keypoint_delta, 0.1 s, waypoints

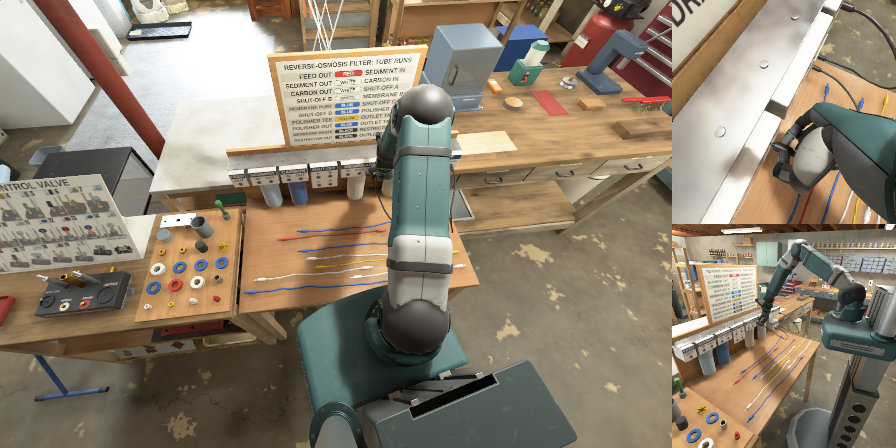R 137 782 706, -58 75 31, 81 58 10, 0, tips 14 35 106, 18 57 109, 7 45 63. Base. Head -18 58. Camera 980, 0 85 53, 100 0 0

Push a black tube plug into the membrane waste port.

R502497496493500488506508489t500493501i499507500m500499501 B500500500 E497498
